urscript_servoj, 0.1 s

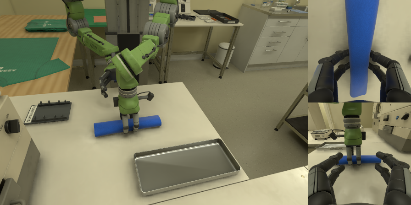R joints -33 -62 48 100 93 37 -19, 454 -113 96, 98 2 -17, 2 -100 0, 80, tips 18 -48 146, 18 48 146, -18 48 147, -18 -48 147. L joints -30 34 29 35 138 121 -9, 571 -88 15, 0 0 -100, 100 4 0, 38, tips 18 26 147, 18 -28 147, -18 -27 147, -18 26 147. Torso joints 710. Base. Camera 1051 -143 516, -74 23 -63, 24 97 7
servoj([-0.5729, -1.0769, 0.8360, 1.7504, 1.6286, 0.6537, -0.3290]) # right
rq_move(93) # right
set_thumb([0.018, -0.048, 0.146]) # right
set_index([0.018, 0.048, 0.146]) # right
set_middle([-0.018, 0.048, 0.147]) # right
set_ring([-0.018, -0.048, 0.147]) # right
servoj([-0.5264, 0.5901, 0.5067, 0.6095, 2.4167, 2.1101, -0.1541]) # left
rq_move(178) # left
set_thumb([0.018, 0.026, 0.147]) # left
set_index([0.018, -0.028, 0.147]) # left
set_middle([-0.018, -0.027, 0.147]) # left
set_ring([-0.018, 0.026, 0.147]) # left
set_torso([0.710])
set_base([0.000, 0.000, 0.0000])

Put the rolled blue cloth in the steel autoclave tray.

servoj([-0.5735, -1.0777, 0.8359, 1.7515, 1.6279, 0.6544, -0.3286]) # right
servoj([-0.5276, 0.5876, 0.5107, 0.6097, 2.4131, 2.1151, -0.1562]) # left
rq_move(227) # left
set_thumb([0.018, 0.014, 0.144]) # left
set_index([0.018, -0.013, 0.143]) # left
set_middle([-0.018, -0.013, 0.143]) # left
set_ring([-0.018, 0.012, 0.143]) # left
set_base([0.000, 0.000, -0.0001])
